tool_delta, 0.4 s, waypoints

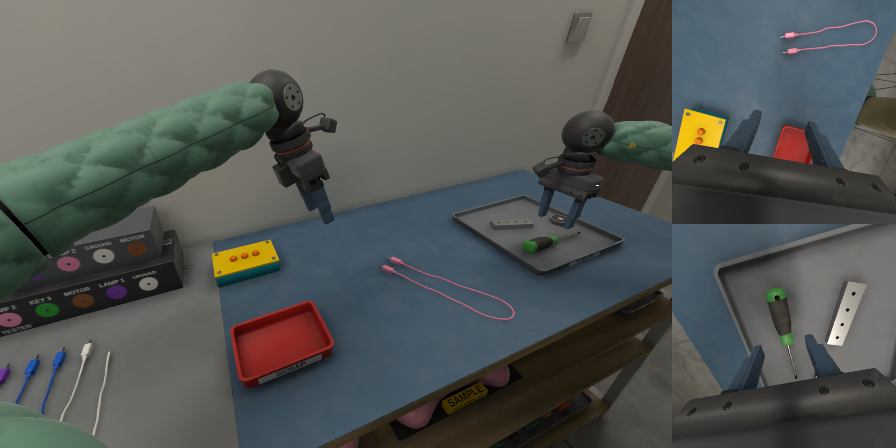R 529 397 669, 0 100 0, -38 0 92, 58. L -43 277 524, 26 96 6, 48 -8 -87, 62. Base. Camera 487, -2 51 86, 100 4 0

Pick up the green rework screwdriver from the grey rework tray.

R500500500500500500500 L613521513500517564500 B500500500
